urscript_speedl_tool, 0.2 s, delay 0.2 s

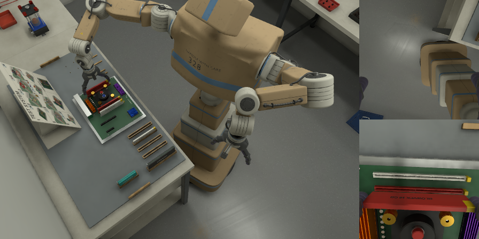R -449 1311 897, 0 100 0, 80 0 60, 126, tips 0 -73 146, 0 71 146. L 184 1028 407, 0 100 0, -84 0 54, 126, tips 0 75 146, 0 -74 147. Base. Camera 1388, 0 88 47, 100 0 0

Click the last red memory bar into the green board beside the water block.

speedl(in_tool([0.004, 0.001, 0.021, 0.00, 0.00, 0.00]), a=5) # right
rq_move(30) # right
set_thumb([0.000, 0.000, 0.000]) # right
set_index([0.000, 0.000, 0.000]) # right
speedl(in_tool([0.000, 0.000, 0.000, 0.00, 0.00, 0.00]), a=5) # left
rq_move(0) # left
set_thumb([0.000, 0.000, 0.000]) # left
set_index([0.000, 0.000, 0.000]) # left
set_base([0.000, 0.000, 0.00])
